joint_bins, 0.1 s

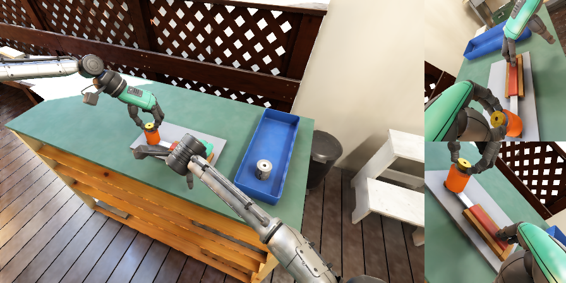R joints 70 4 -86 82 32 -64 55, 494 165 47, 1 1 -100, 87 49 2, 96, tips 15 -12 123, 21 106 124, 4 107 125, -13 107 122, -28 104 102. L joints 90 75 -98 89 116 -47 -49, 517 357 97, -1 1 -100, -65 76 1, 20, tips 15 -29 124, 24 -64 125, 7 -64 125, -11 -43 56, -22 -41 51. Torso joints 239. Base. Camera 235 -81 541, 56 38 -74, 56 -83 -1

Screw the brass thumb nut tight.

128 128 128 128 128 128 128 255 128 128 128 128 128 128 128 128 128 128 128 128 128 128 128 127 112 131 104 138 97 84 15 128 128 128 128 128 128 128 128 128 128 128 128 128 128 128 128 128 128 128
